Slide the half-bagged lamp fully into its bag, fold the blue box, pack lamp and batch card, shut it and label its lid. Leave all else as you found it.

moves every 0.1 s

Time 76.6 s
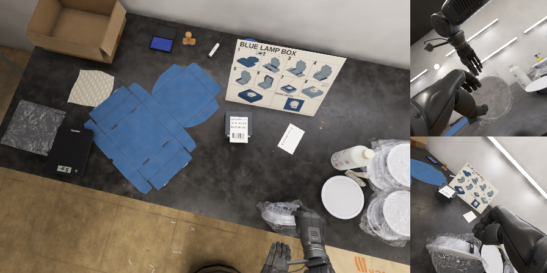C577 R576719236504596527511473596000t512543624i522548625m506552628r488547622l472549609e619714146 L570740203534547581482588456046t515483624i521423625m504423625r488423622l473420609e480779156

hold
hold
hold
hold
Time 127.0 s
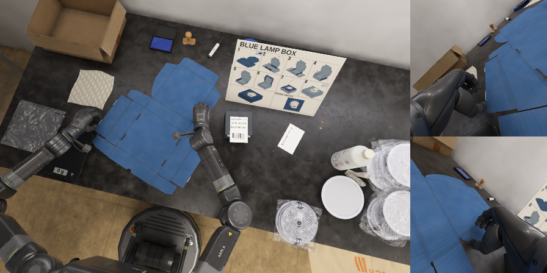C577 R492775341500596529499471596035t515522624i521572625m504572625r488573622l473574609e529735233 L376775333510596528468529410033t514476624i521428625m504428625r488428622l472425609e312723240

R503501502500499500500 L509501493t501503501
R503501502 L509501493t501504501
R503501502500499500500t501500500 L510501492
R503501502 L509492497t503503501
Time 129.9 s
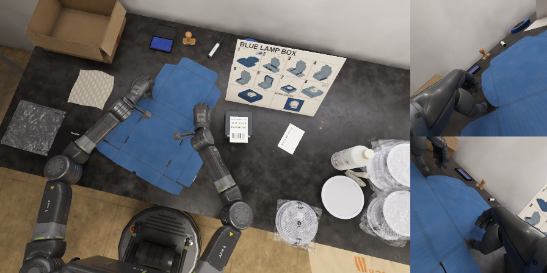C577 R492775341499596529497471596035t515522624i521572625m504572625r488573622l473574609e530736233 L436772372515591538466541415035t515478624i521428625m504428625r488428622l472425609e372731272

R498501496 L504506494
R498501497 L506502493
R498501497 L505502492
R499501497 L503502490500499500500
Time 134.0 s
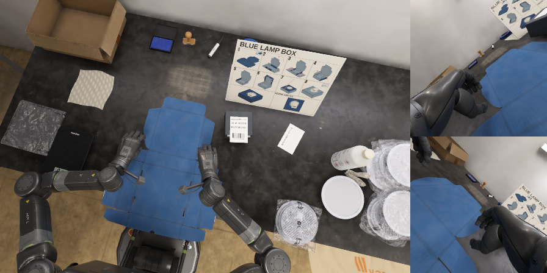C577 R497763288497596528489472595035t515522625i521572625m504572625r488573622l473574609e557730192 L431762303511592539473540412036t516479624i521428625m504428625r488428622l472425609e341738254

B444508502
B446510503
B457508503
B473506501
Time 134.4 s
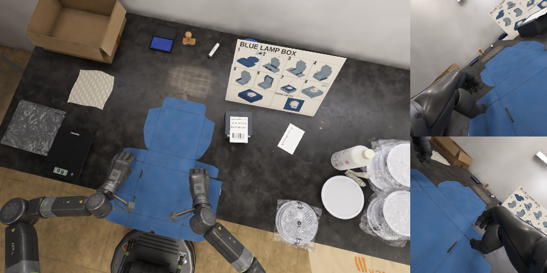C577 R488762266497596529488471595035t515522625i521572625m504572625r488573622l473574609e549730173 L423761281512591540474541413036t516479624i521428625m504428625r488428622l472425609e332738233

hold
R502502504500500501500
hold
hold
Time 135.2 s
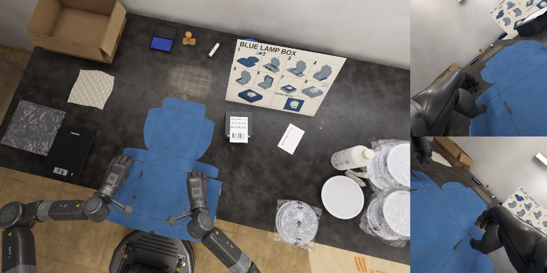C577 R487762265496596529488470595035t515522625i521572625m504572625r488573622l473574609e548730171 L421761279511591539474541413036t516479624i521428625m504428625r488428622l472425609e331738231

hold
hold
hold
R504498490498500501500t500497500i500503500m500504500r500503500l500503500 L495498508497504495500t499502500i500497500m500497500r500497500l500498500
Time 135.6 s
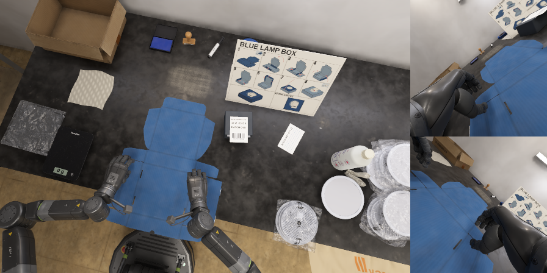C577 R487762265496596529488471595035t515522625i521572625m504572625r488573622l473574609e547730171 L422762279511591539474541412036t516479624i521428625m504428625r488428622l472425609e331738231

R508498482495499503500t500491500i500509500m500509500r500509500l500506500 L490498517493508489500
R511498477493499504500t500486500i500514500m500514500r500512500l500514500 L486497522491509486500i500498500
R510498477493499504500t500483500i500517500m500516500r500514500l500513500 L487497521491510485500
R511498478493500504500t500485500i500515500m500514500r500515500l500511499 L487497522492510485500
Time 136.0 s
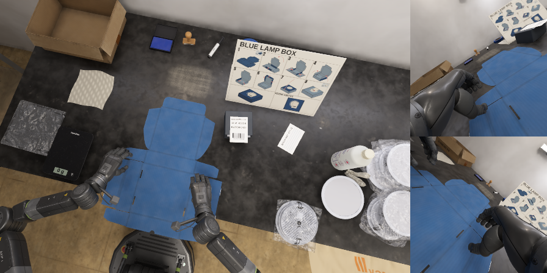C577 R491762257491597521488478597061t515509625i521585626m504585626r488584622l472588609e551727164 L418761286530592527470536412040t515481624i521426625m504425625r488425622l472423609e322736226

R511498478493499504500 L487497523492510485500
R511498477493499504500l500505498 L487497522492510485500
R511498477493499503500 L488497522491510485500
R510498478493499503500 L488498521491509486500
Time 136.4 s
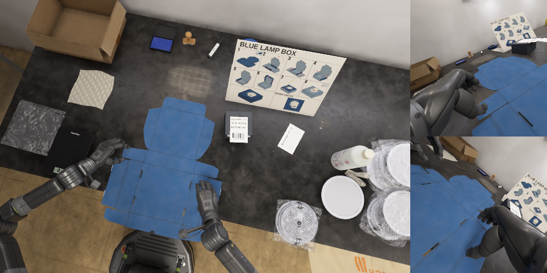C577 R495762248486598512488486598080t515499625i521594626m504594626r488595622l473594607e554724156 L414761295550586511464532412040t515481624i521426625m504425625r488425622l472423609e316732223

R509498479494499504500 L489497521492508486500e502499502
R510499479494499504500 L489498521492508486500e508510503
R511499478493499504500 L489498522492509486500e515519505
R511498478493499504500 L489498522492510485500e521522507
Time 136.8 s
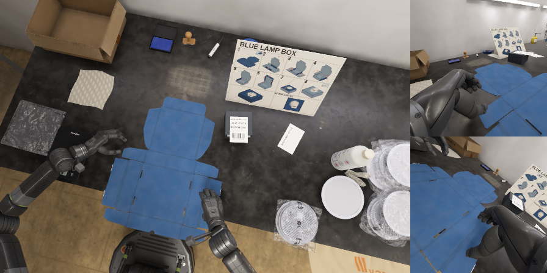C577 R499762241482598505488493599080t515499625i521594626m504594626r488595622l473594607e556721148 L411760302564577498461530413040t515481624i521426625m504425625r488425622l472423609e319734225

R511498478493499504500 L490498521492510485500
R507498484 L493498513495507489500
R503499492498500501500 L497498505498504495500
R500499498499500500500
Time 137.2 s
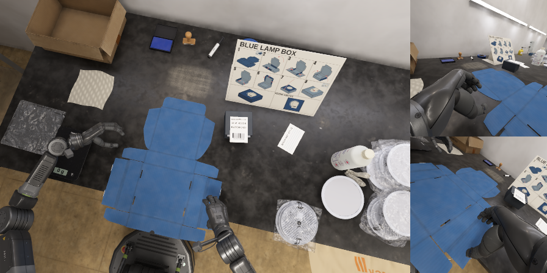C577 R502761233478597497487500599080t515499625i521594626m504594626r488595622l473594607e557718143 L408759309575564483456529415040t515481624i521426625m504425625r488425622l472423609e326740227

hold
hold
hold
R499499499
R498498498 L499498498
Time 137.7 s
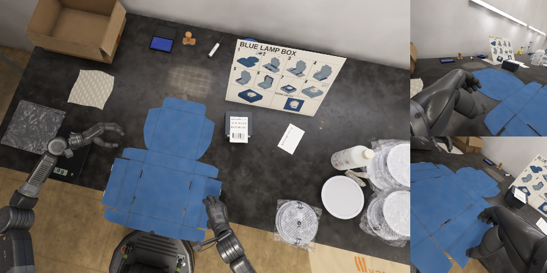C577 R502761233478597496487501599080t515499625i521594626m504594626r488595622l473594607e557719143 L408759309575564483456529415040t515481624i521426625m504425625r488425622l472423609e326740227

L498497498
hold
hold
hold
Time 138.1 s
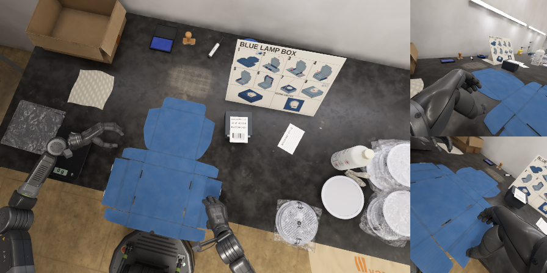C577 R502761233478597496487501599080t515499625i521594626m504594626r488595622l473594607e557718143 L407759308575564483456529415040t515481624i521426625m504425625r488425622l472423609e326740227

R499513499 L506510505
R500526500 L512520510
R500533500 L515526512
R501529500 L513521512
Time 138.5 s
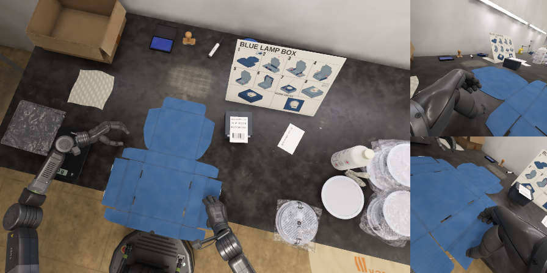C577 R502771233478597496487501599080t515499625i521595626m504594626r488595622l473594607e556721143 L412766312575564483456529415040t515481624i521426625m504425625r488425622l472423609e332743230

R500522499 L510516509
R499515499501500500500 L507511505
R499506498504500499500 L503505502
R499502496507500498500
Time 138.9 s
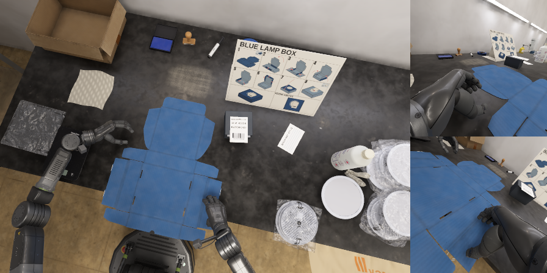C577 R502776233478598500487497599080t515499625i521595626m504594625r488595622l473594607e556722142 L414771315575564483456529415040t515481624i521426625m504425625r488425622l472423609e338745231

R499501496509500497500m500502500
R499499496510500497500
R499499496511500498500m499500500
R498500496511500498500t500505500i500498500m500498500
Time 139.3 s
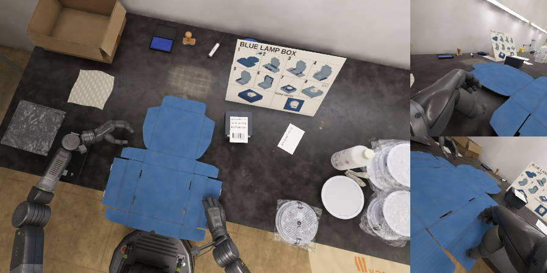C577 R502775233482597513487484598081t515498625i521594626m504595625r488595622l473594607e557721138 L414771315575564483456529415040t515481624i521426625m504425625r488425622l472423609e338745231

R499500496511500498500t500509501i499496501m500497500
R499500496511500498500
R499500496512500498500t500501500i500501500m500501500
R499500497511500498500t500499500
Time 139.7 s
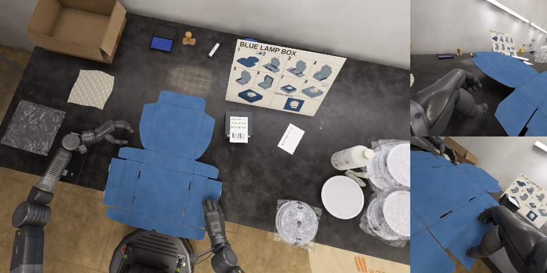C577 R502775232484595527486471595078t515500625i521592626m504593625r488595622l473594607e557720133 L414770315575564483456529415040t515481624i521426625m504425625r488425622l472423609e339745231

R499500498507500498500
hold
Rm500501500
hold
R500501500t500500499
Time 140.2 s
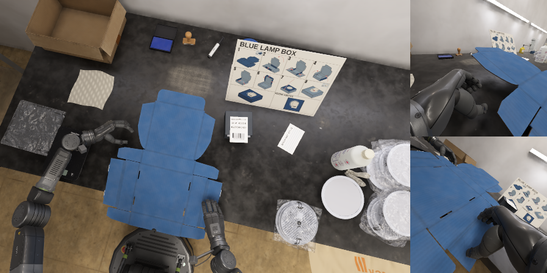C577 R502775232486594530485468594080t515499625i521594626m504595625r488595622l473594607e556720131 L414771315575564483456529415040t515481624i521426625m504425625r488425622l472423609e338745231

L504500500
L511503502
L518505503
L520504501
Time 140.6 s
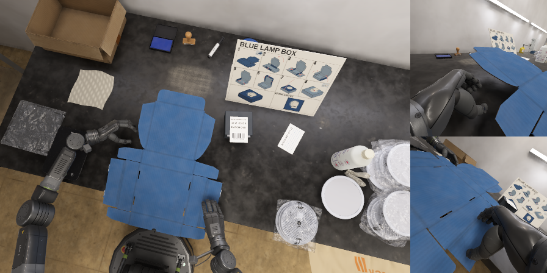C577 R502775232486594530485468594080t515499624i521594626m504595625r488595622l473594607e556720132 L419772316575564483456529415040t515481624i521426625m504425625r488425622l472423609e342745232

Rt501500501 L520502498
L520500496e507500501
L520499495e505499502
L520497495e505498502
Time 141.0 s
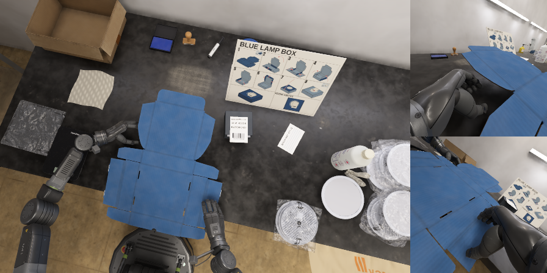C577 R502775232486594530485468594080t515499624i521594626m504595625r488595622l473594607e556720132 L427772315575564483456529415040t515481624i521426625m504425625r488425622l472423609e346745233

Rt500501500 L518493495
L514485496
R500501501499500501500 L508485497
R500501502494500502500 L503490498
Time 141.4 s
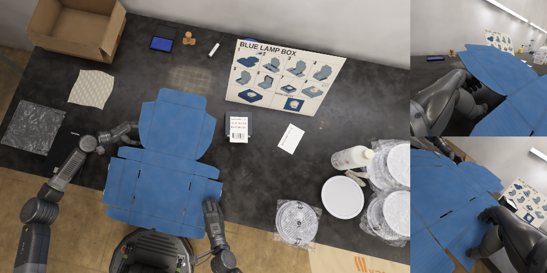C577 R502775232485595529486469594080t516499624i521594626m504595625r488595622l473594607e556720132 L432768313575564483456529415040t515481624i521426625m504425625r488425622l472423609e346744234

R500502503490500503500m500499500
R500502504488500503500
R500502503488500502500
R500502503488500502500
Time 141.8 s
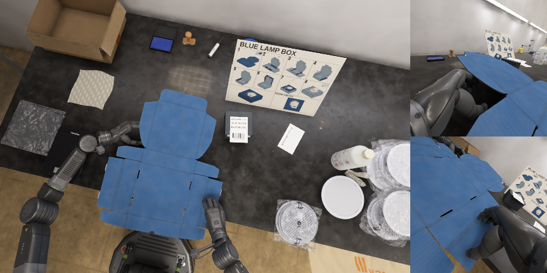C577 R502775233482597514487484598081t515499624i521594626m504594625r488595622l473594607e557721136 L432768313575564483456529415040t515481624i521426625m504425625r488425622l472423609e346744235

R500503502488500503500m500500501e500500515
R501503502488500503500
R501503502488500503500t500502501
R500503502488500503500
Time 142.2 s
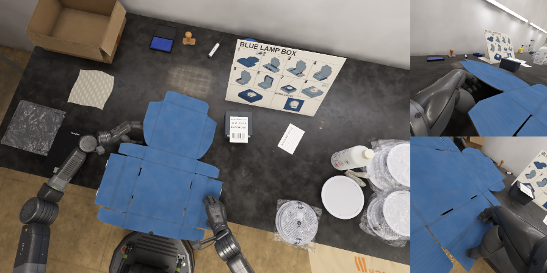C577 R502776234478598499487498599079t515499625i521594626m504594625r488595622l473594607e556721142 L432768313575564483456529415040t515481624i521426625m504425625r488425622l472423609e346743234

R499503501490500502500
R499504499493500501500t500500499
Rr499500500
Rm499501501
Rt500499500
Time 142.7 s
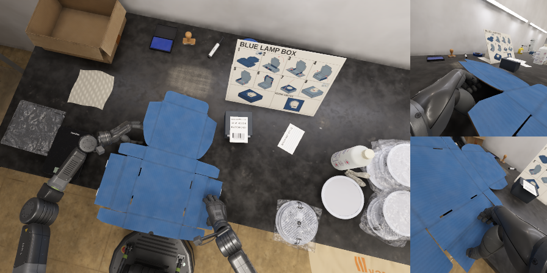C577 R502775234477597494487503599079t515500624i521594626m504593625r488594622l473594607e556722145 L432768313575564483456529415040t515481624i521426625m504425625r488425622l472423609e346744234

R499505497498500500500t500504501i500499500m499497501r499497500l500497501
R499499496504500499500t500507500i500497499m500495500r500495500l500495502
R498491494509500498500t500505500l500495502
R497480495509499498500t500504500i500496500m500495500r500495500l499496500
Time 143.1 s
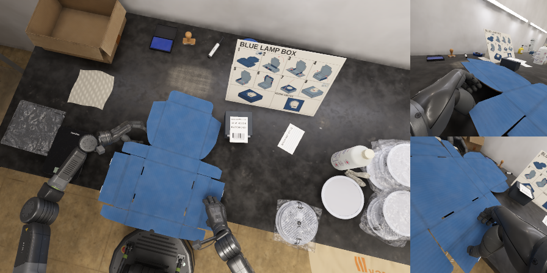C577 R502774233479598502487495599069t515506624i521591625m504589625r488590622l473589609e556721142 L432768314575564483456529415040t515481624i521426625m504425625r488425622l472423609e346744234

R495472498507498498500t500504500i500494500m500495500r500495500
R488475504505496498500i500493500m500495500r500495500l500497500
R480482508504494498500t500504500i500495500m500495500r500495500l500495500 L499500500
R475489511503492498500t500504500i500494500m500495500r500495500
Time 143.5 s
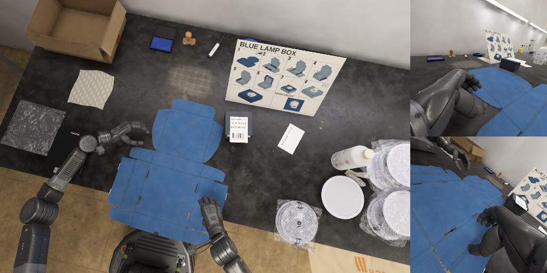C577 R497765235481598507481489598059t516510624i521584625m504583625r488584622l473583609e556720143 L432768313575564483456529415040t515481624i521426625m504425625r488425622l472423609e346743234

R474491512504491498500t499504500i500495500m500495500r500495500l500496500
R473493511504491498500t499504500i500495500m500495500r500495500l500496500
R473493511504491498500t500504500i500495500m500495500r500495500l500496500
R472494511504491497500t500504500i500495500m500495500r500495500l500496500
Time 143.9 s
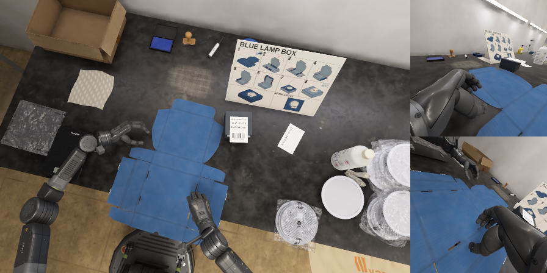C577 R487763240483598510469485594048t515514624i521577625m504577625r488578622l473578609e555723152 L432768313575564483456529415040t515481624i521426625m504425625r488425622l472423609e346743234

R473494512504491497500t500504500i500495500m500495500r500495500l500496500
R473494512504491498500t500504500i500495500m500495500r500495500l500496500e493503527
R474494512504491498500t500504500i500496500m500495500r500495500l500496500
R473494511504492498500t500505500i500496500m500495500r500495500l500496500
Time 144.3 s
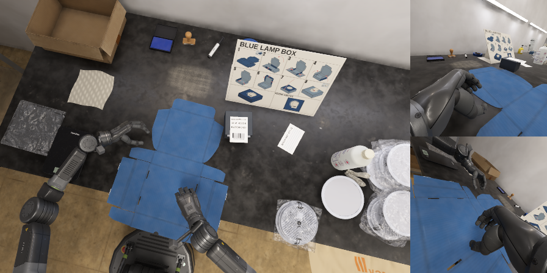C577 R476761245485598513457481588037t515519624i521572625m504571625r488571622l473573609e552725162 L432768313575564483456529415040t515481624i521426625m504425625r488425622l472423609e346744235

R473493511504492498500t500505500i500496500m500495500r500495500l500495500
R473493511504491498500t500505500i500496500m500495500r500495500l500495500
R474495511504491497500t500505500i500496500m500495500r500495500l500495500
R475500510503492498500t500505500i500496500m500495500r500495500l500495500
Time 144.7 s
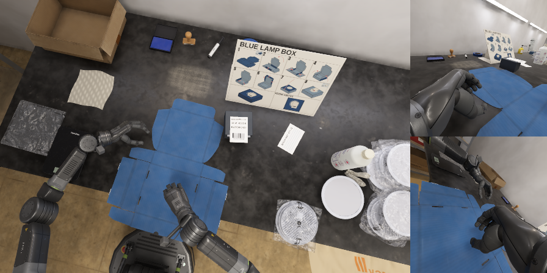C577 R466759250486598517446479581026t515525625i521567625m504565625r488565622l472567609e548727172 L432768313575564483456529415040t515481624i521426625m504425625r488425622l472423609e346744235

R478507510503493498500t500505500i500496500m500495500r500495500l500495500
R486516506502495499500t500505500i500496500m500495500r500495500l500494500
R494523502t500505500i500495500m500495500r500495500l500494500
R499523499t500505500i500495500m500495500r500495500l500494500
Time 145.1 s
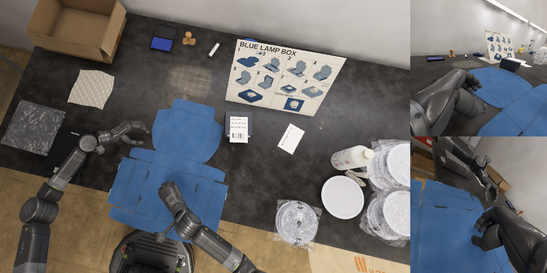C577 R461766252487598518441478578014t515531625i521561625m504559625r488559622l472560609e544730177 L432768314575564483456529415040t515481624i521426625m504425625r488425622l472423609e346744235

R500518498t500505500i500495500m500495500r500495500l500494500
R500515499t500505500i500495500m500495500r500495500l500494500
R500515499t500505500i500495500m500495500r500495500
R499515499t500505500i500495500m500496500r500496500
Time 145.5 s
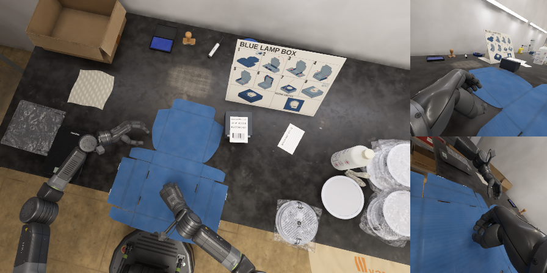C577 R461773252486597518441478578003t515536625i521555625m504552626r488553622l472553609e544734176 L432768313575564483456529415040t515481624i521426625m504425625r488425622l472423609e346744235

R499515499t500506500i500495500r500497500
R500515499t500506500i500496500
R500514499t500505498i500497499m500498499
R501513499t501513495i499492497m500496498
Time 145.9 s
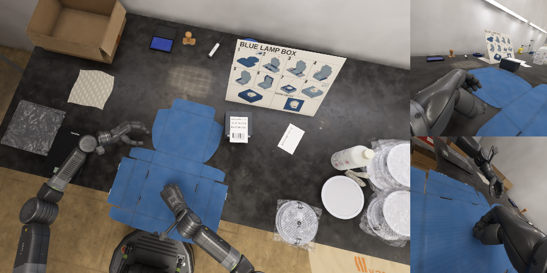C577 R461776252486597519441476577000t515543624i521553626m504551625r488551622l472553609e543736175 L432768313575564483456529415040t515481624i521426625m504425625r488425622l472423609e346744235

R500512500t502521490i499486494m500493497
Rt503526487i498483492m501492496
Ri498482492
hold
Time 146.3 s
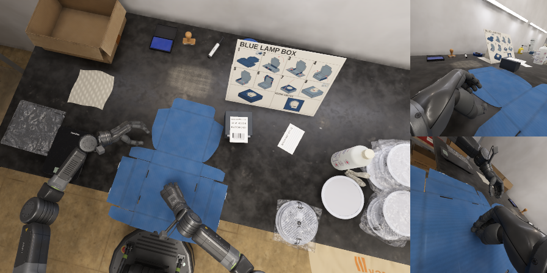C577 R461777253486597519441476577000t516551621i525548624m505548623r488551622l472553609e543737175 L432768314575564483456529415040t515481624i521426625m504425625r488425622l472423609e346744235

R501504497t502513493i494492496m500500499r499504501l499503501e501497500 L495499500
R502496497t500488503i497508502m499514503r499516503l497515503 L487501503500502500500
R502489498498502500500t500461506i499534503m499540504r499535501l497531501 L480504506500503500500
R501484497498504501500t500453505i500539501m499543502r500537499l501536497 L478504506500504499500
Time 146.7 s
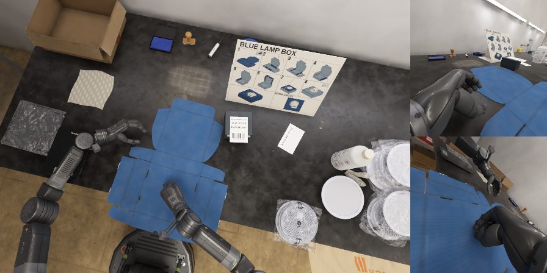C577 R461775252486597517443478579022t515532625i523568628m504572628r486575624l469575612e544735176 L427770315574564481453529416040t515481624i521426625m504425625r488425622l472423609e346744235

R500486495497505501500t501460503i499530500r501526498l502523496 L482502504
R500491494496506501500t500477498i498518497m500513497r501513498l502513496 L490501501501502500500
R500494495496507501500m500505499l501506498 L497499499
R501496495496507502500i499505499l501504498
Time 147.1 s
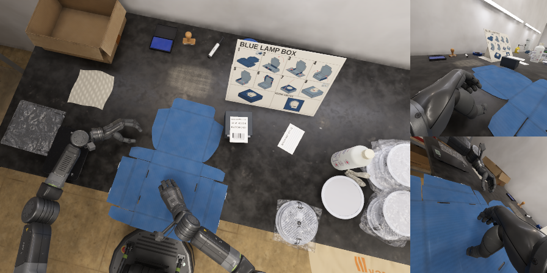C577 R461771250486598514450481584078t515501624i521593625m504594625r487594622l471595607e544734176 L423770316574564479451530418040t515481624i521426625m504425625r488425622l472423609e347744235

R500497494496506502500
R501498495496506502500t500499500
R500498495496506501500
R500499495496507501500
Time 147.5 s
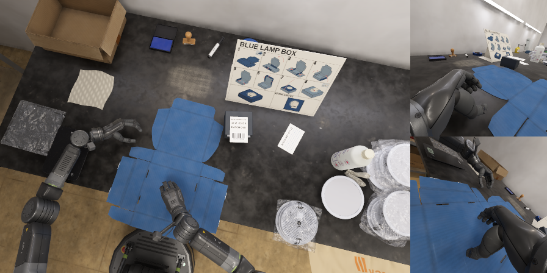C577 R462771248484598509458485589080t515499624i521594626m504595625r487594622l473592608e544734176 L423770316574564479451530418040t515481624i521426625m504425625r488425622l472423609e347744235

R500499494496507501500
R501499495496507502500
R501499495496506502500
R500499495496506502500
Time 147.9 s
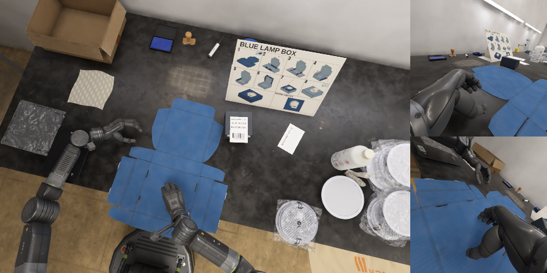C577 R462771247483598505466489594080t515499624i521594626m504595625r487594622l473592608e543735176 L423770316574564479452530418040t515481624i521426625m504425625r488425622l472423609e347744235

R500498494496506501500
R500498494496507501500
R501498495496507501500
R501499495496507502500
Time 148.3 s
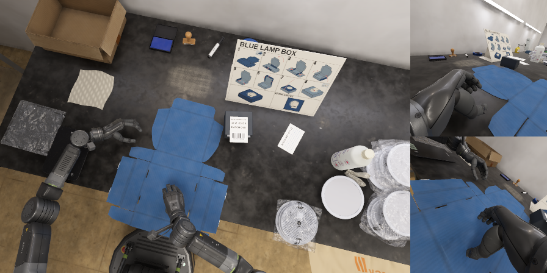C577 R462771245481598501475494597080t515499624i521594626m504595625r487594622l473592608e543735176 L423770316574564479452530418040t515481624i521426625m504425625r488425622l472423609e347744235

R501499495496506502500 L500499499
R501499495496506502500
R500498495496506502500
R500498494496507501500
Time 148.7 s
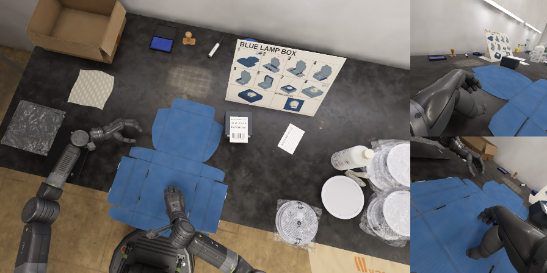C577 R462770243478598498484499599080t515499624i521594626m504595625r487594622l473592608e543735177 L423770316574564479452530418040t515481624i521426625m504425625r488425622l472423609e347744235

R500501495497505501500
R500505497
R500509499
R500510499
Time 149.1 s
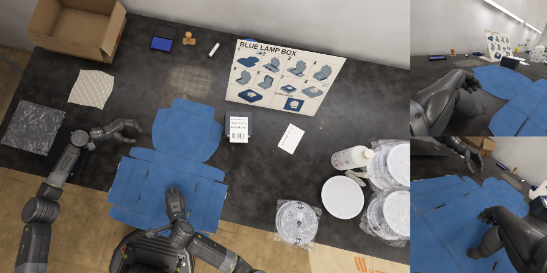C577 R462773242478597497487501599080t515499624i521594626m504595625r487594622l473592608e543736176 L423770316574564479452530418040t515481624i521426625m504425625r488425622l472423609e347744235

R500510499
R500509499
R500506499502500499500
R500503498506500499500r500501500
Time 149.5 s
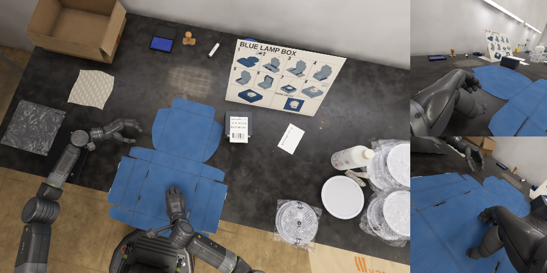C577 R462776242478598499487498599080t515499624i521594626m504594625r488594622l473592608e543738176 L423770316574564479452530418040t515481624i521426625m504425625r488425622l472423609e347744235

R499502496508500498500e502503493
R499500496510500498500e502503493
R499500496510500497500
R499500495511500497500
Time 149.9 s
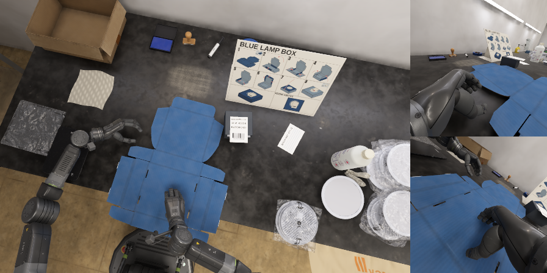C577 R462775241481598511487486598080t515499624i521594626m504595625r488595622l473592608e543739173 L423770316574564479451530418040t515481624i521426625m504425625r488425622l472423609e347744235

R499500496511500498500
R499500496511500498500
R499501496511500498500
R499500496511500497500
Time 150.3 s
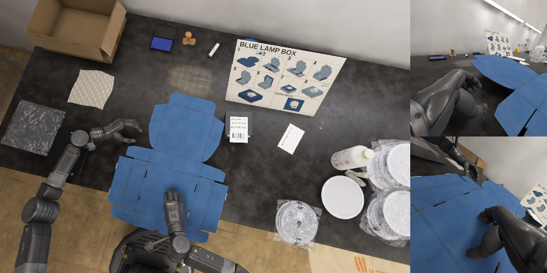C577 R462775241484596525486473595081t515499624i521594626m504595625r488595622l473592608e544742170 L423770316574564479452530418040t515481624i521426625m504425625r488425622l472423609e347744235

R499501496509500498500t499501500 L504501500
L512504501
L519505501
R500501500501500500500 L523504499
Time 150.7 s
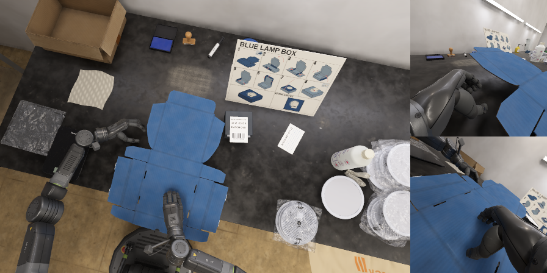C577 R462775240485594530486468594080t515499624i521594626m504595625r488595622l473592608e544744168 L428772316574564479451530418040t515481624i521426625m504425625r488425622l472423609e351744236

L522502497
L522500494
L522498493
R500501499501500500500 L522497493e506498501
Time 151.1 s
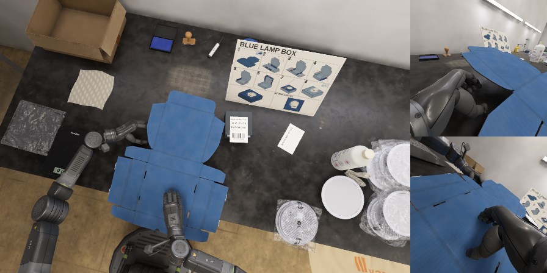C577 R462775240486594530486468594081t515499624i521594626m504595625r488595622l473592608e544744168 L437773315574564479451530418040t515481624i521426625m504425625r488425622l472423609e355745236

Rt499501501 L519493494
L515486495
R500501500498500501500 L510485496
R500502501494500502500 L505490498
